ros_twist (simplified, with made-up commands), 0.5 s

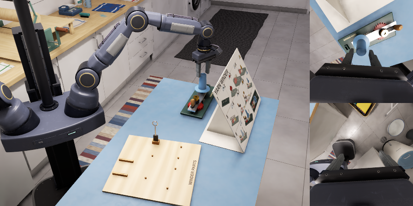R 374 -424 1169, 0 0 -100, 0 -100 0, 110. L 203 726 1014, -1 1 -100, 18 -98 -1, 47. Base. Camera 1341 -19 1768, -76 32 -57, 41 91 -4

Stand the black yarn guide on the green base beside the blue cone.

right_twist: {linear: {x: 0.000, y: 0.000, z: 0.000}, angular: {x: 0.00, y: 0.00, z: 0.00}}
right_gripper: {position: 0.110}
left_twist: {linear: {x: 0.086, y: -0.141, z: 0.058}, angular: {x: 0.00, y: -0.01, z: 0.28}}
left_gripper: {position: 0.047}
cmd_vel: {linear: {x: 0.000, y: 0.000}, angular: {z: 0.000}}
